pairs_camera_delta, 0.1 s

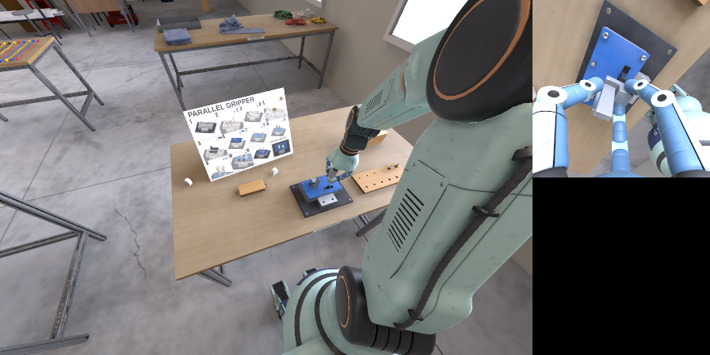R 253 0 670, -1 58 81, 30 78 -55, 28, tips 0 -34 147, 16 4 150, -15 5 150. Base. Camera 658, 0 -58 -81

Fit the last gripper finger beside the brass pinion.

position x=+0 y=+11 z=+13 rotation rx=+0.0 ry=-0.1 rz=+0.7 grip=-15 thumb thumb_x=+0 thumb_y=+1 thumb_z=+0 index index_x=-18 index_y=-2 index_z=-7 middle middle_x=+18 middle_y=-3 middle_z=-7
